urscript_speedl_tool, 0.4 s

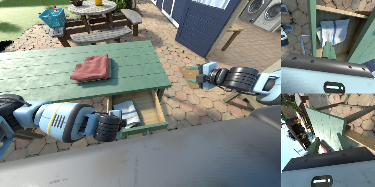R 265 355 377, -34 58 74, 24 81 -53, 56. L -109 497 165, -2 92 39, -6 -39 92, 0. Base. Head -10 55. Camera 1338, 0 82 57, 100 0 0

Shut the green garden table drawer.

speedl(in_tool([0.000, 0.000, 0.000, 0.00, 0.00, 0.00]), a=5) # right
rq_move(126) # right
speedl(in_tool([-0.075, -0.068, -0.024, -0.60, -0.09, 0.19]), a=5) # left
rq_move(255) # left
set_base([0.000, 0.000, 0.000])
set_head([0.00, 0.00])
